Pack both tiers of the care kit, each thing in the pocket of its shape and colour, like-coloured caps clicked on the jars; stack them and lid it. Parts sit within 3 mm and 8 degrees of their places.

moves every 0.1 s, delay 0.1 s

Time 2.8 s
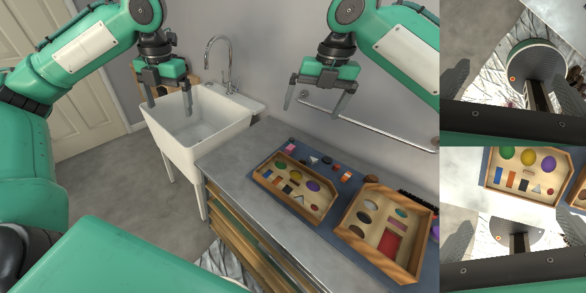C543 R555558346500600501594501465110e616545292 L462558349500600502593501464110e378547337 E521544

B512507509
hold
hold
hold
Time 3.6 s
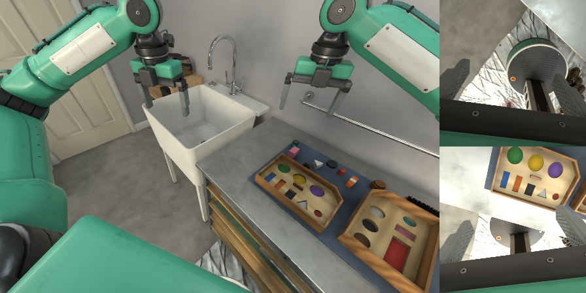C544 R554558346500600500594500465110e616545292 L461559349501600501593500464110e378547335 E521544

hold
hold
B500500500
L498502502 E492501
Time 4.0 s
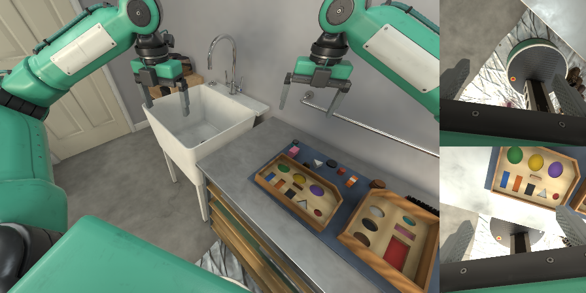C544 R554559346500600500594500465110e616545292 L461559349501600501593499464110e378547334 E521544

E470503
E439505
E406508
E378511
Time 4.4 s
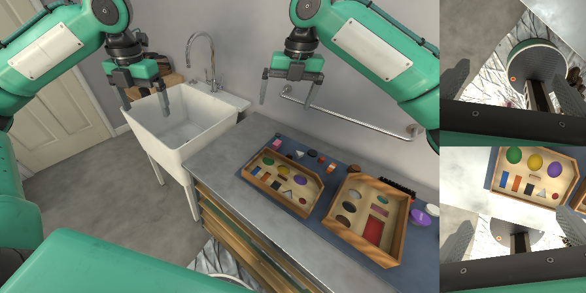C545 R527558356500600500599500486110e598544316 L435558339500600501599500484110e357547307 E509545

E360513
R499502502 E352513
E355513
E369511
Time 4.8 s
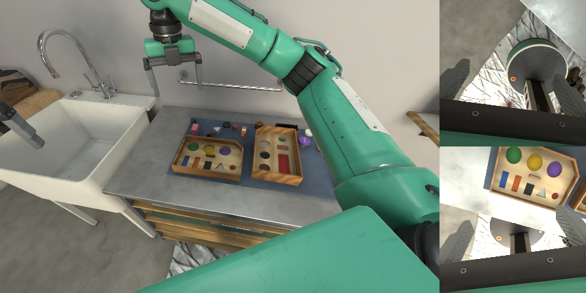C548 R447557350500600500589500546110e528543359 L382557282500600501589500545110e337545210 E473548

E394509
E427506
hold
hold
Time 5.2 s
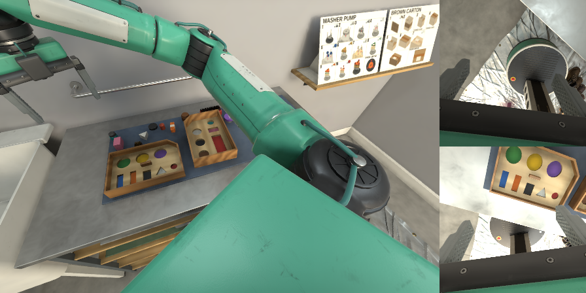C550 R405556323500600500565500576110e477542361 L370556236500600501566500575110e355545153 E451550

hold
hold
hold
hold
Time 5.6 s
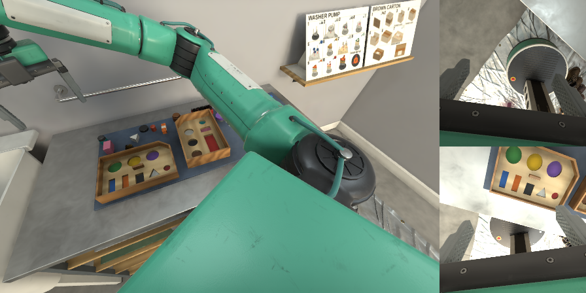C550 R403556321500600500564500577110e475542361 L370556234500600501565500576110e356545150 E450550

hold
R495507504e511493506
R491515510501500501500e515490508
R485525518502500502500e518487509
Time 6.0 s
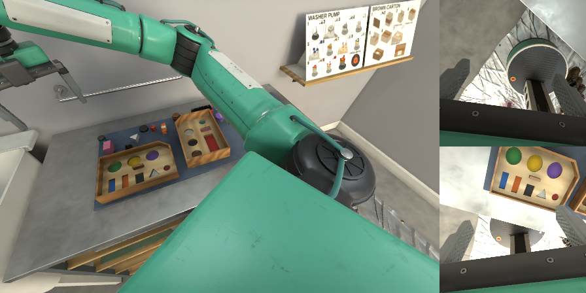C550 R402559323499600501564500577110e476540362 L370556234500600501565500576110e356545150 E450550

R480534524503499503500e519487509
R477538527503499504500e514498508
R477540528503499504500e510511508
R476541529503499504500
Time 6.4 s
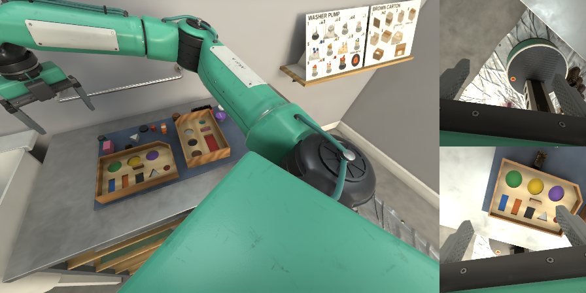C550 R393574334494600505563500578110e479540363 L370556234500600501565500576110e356545150 E450550

R476541529503500504500
R477541529503500504500
R477541529504499504500
R476541528504499504500
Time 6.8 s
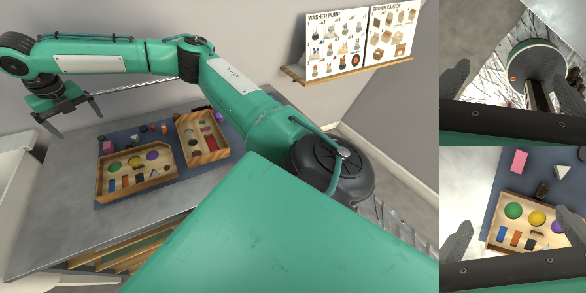C550 R383591346489599509562500578110e477549363 L370556234500600501565500576110e356545150 E450550

R476540528503499504500
R476540528503499504500
R477541528504499504500
R477540528504499504500
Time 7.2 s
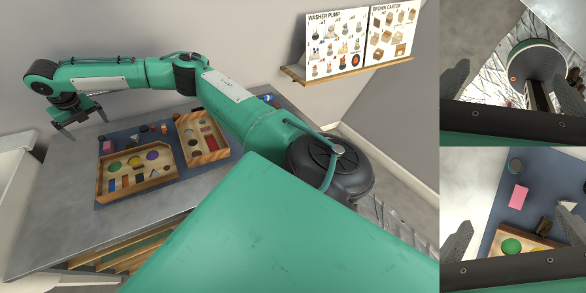C550 R374608359483598514561500579110e473558361 L370556234500600501565500576110e356545150 E450550

R478537526503500504500
R483529520502500504500
R488519512
R493510506501500501500
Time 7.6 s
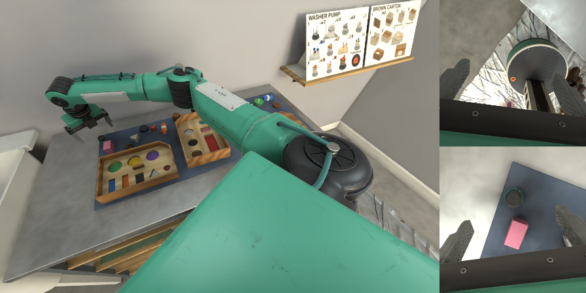C550 R367620367479596516561500579110e470565357 L370556234500600501565500576110e357545150 E450550

hold
R498502500
hold
hold
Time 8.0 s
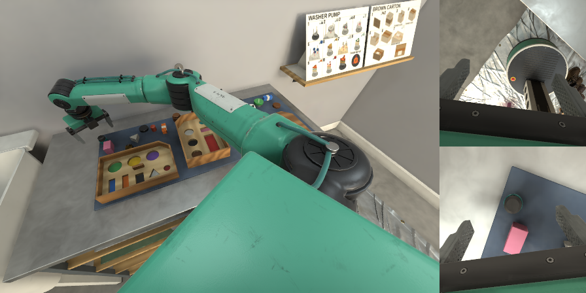C550 R367621368478596517561500579110e469566357 L370556234500600501565500576110e357545150 E450550

hold
hold
R497503501
hold
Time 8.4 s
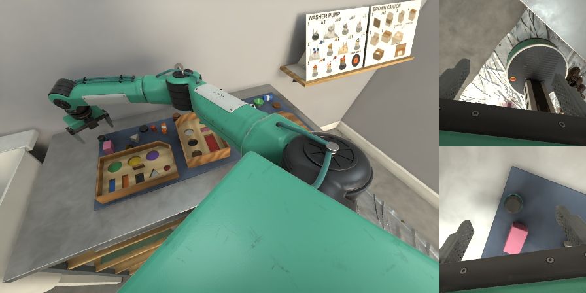C550 R366621368478596517561500579110e469566357 L370556234500600501565500576110e356545150 E450550

hold
hold
R497505501500500500460
R495509502500500500460
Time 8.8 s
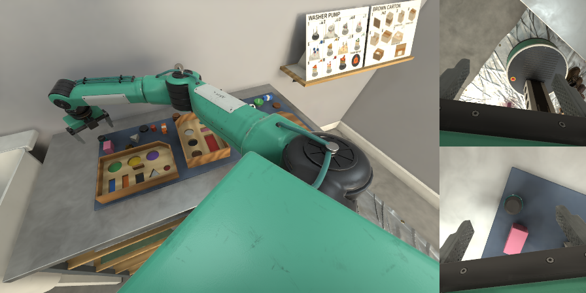C550 R366621368478596517561500579100e469566357 L370556234500600501565500576110e356545150 E450550

R495513503500500500460
R495514504500500500470
R495515504
R495515503
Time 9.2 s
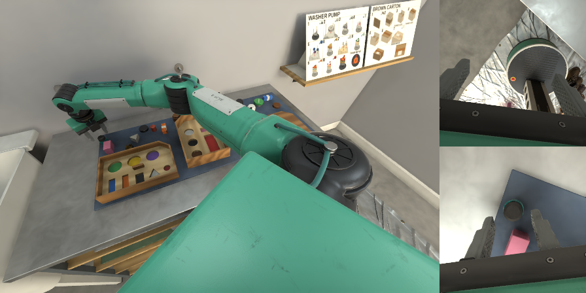C550 R365627369478596516561500579048e467569355 L370556234500600501565500576110e356545150 E450550

R496516502
R496516502
R496515502
R496512502e504499504
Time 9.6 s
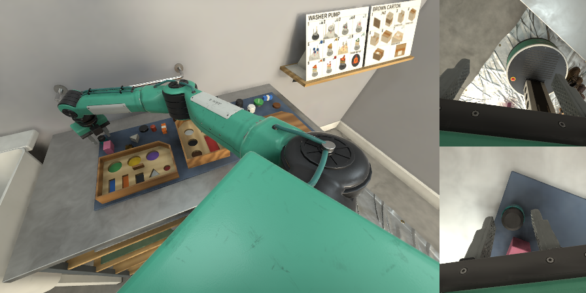C550 R364633370478596516561500579048e466572353 L370556234500600501565500576110e357545150 E450550

hold
hold
R498502500
hold
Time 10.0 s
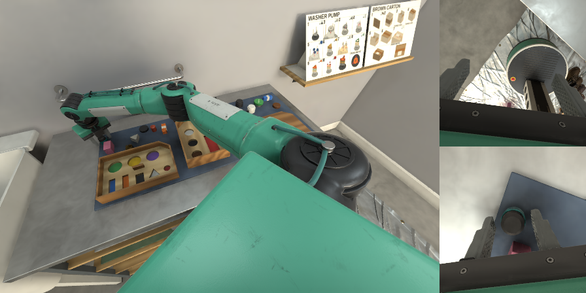C550 R363634370478596517561500579048e465572353 L370557234500600501565500576110e357545150 E450550

R498502501501499500471
R498502501
R498502500500500499500
R498502500
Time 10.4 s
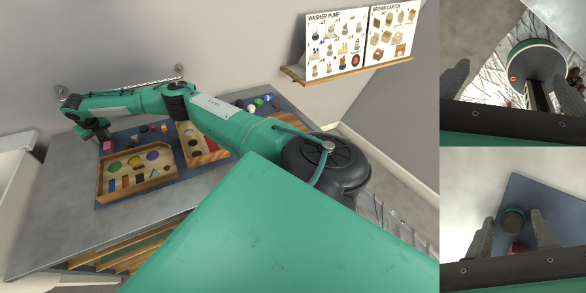C550 R363634370478596517560500580048e465572353 L370557234500600501565500576110e356545150 E450550

hold
hold
hold
hold
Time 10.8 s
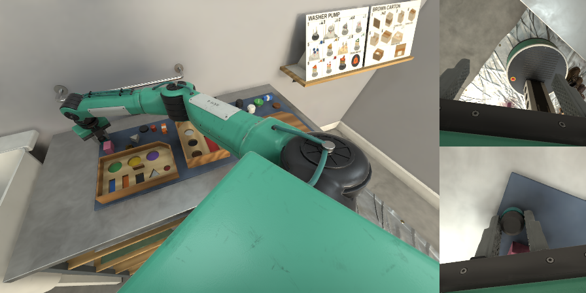C550 R363634370478596517561500580030e465572353 L370557234500600501565500576110e357545150 E450550

R498500500
R498494500
R500485501500501500500
R508472503500502500500
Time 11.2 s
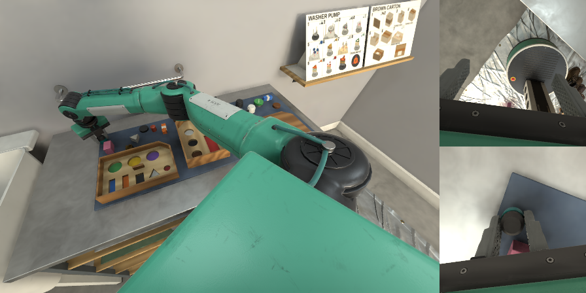C550 R364631370478596517561500579030e466570354 L370557234500600501565500576110e357545150 E450550

R518464506500504500500
R531469509499507500500e538480531
R542481511499509500500e549484534
R548492513499510499500
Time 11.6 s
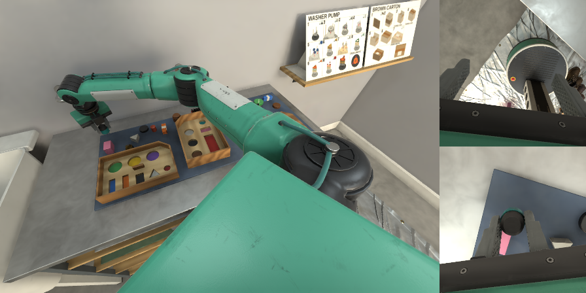C550 R377617374479596519568500573030e479563364 L370556234500600501565500576110e356545150 E450550

R551499513499511499500
R551501512500512499500
R552503512500511499500
R551503513499511499500e555495517
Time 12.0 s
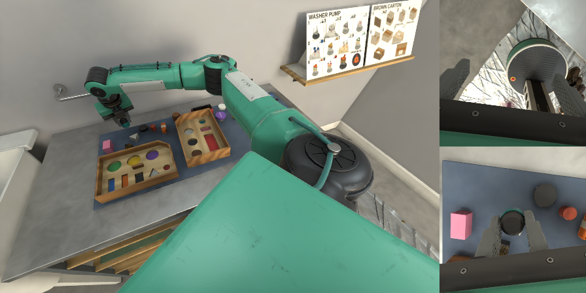C550 R400615380483596523579500561030e499562374 L369555234500600501565500576110e356544150 E450550

R551503514499512499500e556493514
R552502513499512499500
R552503512499511499500
R551502513500511499500
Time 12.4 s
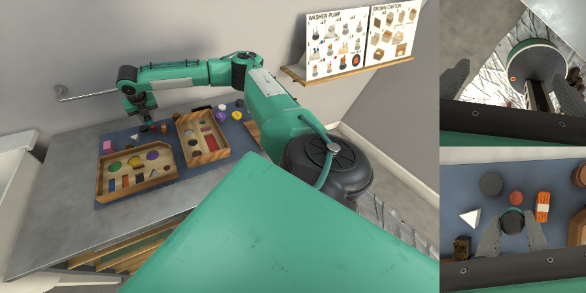C550 R423616385487596524589500546030e520562378 L369556234500600501565500576110e356545150 E450550

R551502513500511499500
R551502513500511499500
R551501513500511500500e556495496
R551501513499511500500e556493494 Le499494504
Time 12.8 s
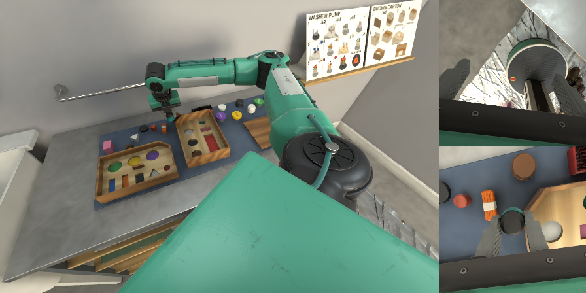C550 R445617391491596527595500531030e541562378 L369557234500600501565500576110e356545149 E450550

R551502512499511499500e555494491
R550503512500511499500e551496489
R546502512500511499500
R535505508500508500500
